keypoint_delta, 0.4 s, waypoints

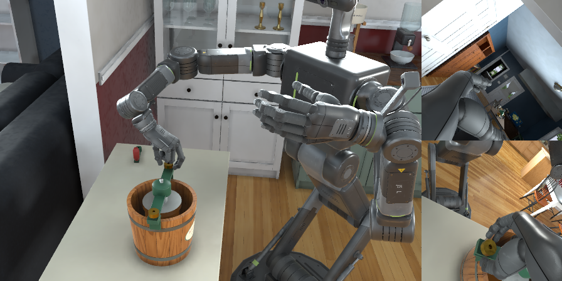R -110 723 1099, 0 100 0, 97 0 -25, 36, tips 15 21 124, 24 72 125, 6 73 125, -10 40 66, -21 39 59. L 136 284 672, -74 -16 66, 65 11 75, 96, tips 15 12 123, 21 -106 124, 4 -106 125, -13 -107 122, -28 -104 102. Base. Camera 964, 2 50 87, 100 -4 0

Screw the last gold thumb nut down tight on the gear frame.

R500500499514500498486500505t500509500i500491500m500496500r500499499l500500500 L500500501500500499500500499 B500501500
